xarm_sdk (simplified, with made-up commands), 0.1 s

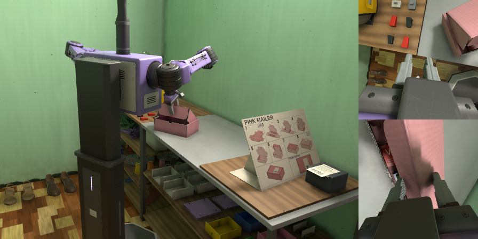R 516 18 145, 39 2 -92, 92 4 39, 54. L 484 242 226, 53 2 -85, -45 -84 -30, 25. Base. Camera -1010 -976 649, 81 51 -30, 54 -84 4
right.set_servo_cartesian([516.5, 18.5, 145.1, 157.0, 0.0, 92.4])
right.set_gripper_position(491)
left.set_servo_cartesian([483.5, 241.5, 225.5, -160.5, -26.2, -36.9])
left.set_gripper_position(228)
base.move(0.0, 0.0, 0.0)

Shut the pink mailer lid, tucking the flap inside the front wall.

right.set_servo_cartesian([511.6, 18.1, 126.0, 147.2, 0.0, 92.4])
right.set_gripper_position(446)
left.set_servo_cartesian([485.0, 241.9, 226.0, -160.5, -25.9, -37.1])
left.set_gripper_position(545)
